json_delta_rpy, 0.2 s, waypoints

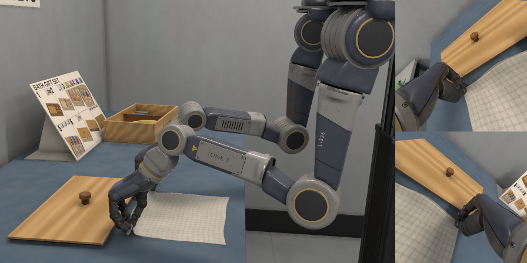R 523 -105 27, 4 4 -100, 100 2 4, 0, tips 16 32 123, 21 45 124, 6 47 125, -13 47 122, -28 49 109. L 520 113 28, 0 -1 -100, -100 -2 0, 0, tips 15 -38 123, 22 -49 125, 6 -46 125, -13 -47 122, -27 -49 109. Base. Camera 286 958 475, 9 -96 -26, -100 -10 2

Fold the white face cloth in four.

{"right": {"position": {"x": -1.0, "y": -0.7, "z": 9.3}, "thumb": {"thumb_x": 2.9, "thumb_y": 31.9, "thumb_z": -14.1}, "index": {"index_x": -2.7, "index_y": -17.0, "index_z": -9.3}, "middle": {"middle_x": -1.6, "middle_y": -10.9, "middle_z": -5.9}, "ring": {"ring_x": 0.0, "ring_y": 0.5, "ring_z": 0.0}, "little": {"little_x": 0.2, "little_y": 0.8, "little_z": 0.0}}, "left": {"position": {"x": -1.3, "y": 0.3, "z": 8.3}, "thumb": {"thumb_x": 4.4, "thumb_y": -29.3, "thumb_z": -14.7}, "index": {"index_x": -2.6, "index_y": 19.9, "index_z": -9.7}, "middle": {"middle_x": -0.9, "middle_y": 9.2, "middle_z": -5.3}, "ring": {"ring_x": 0.0, "ring_y": 0.1, "ring_z": 0.0}, "little": {"little_x": 0.0, "little_y": 0.1, "little_z": 0.0}}}
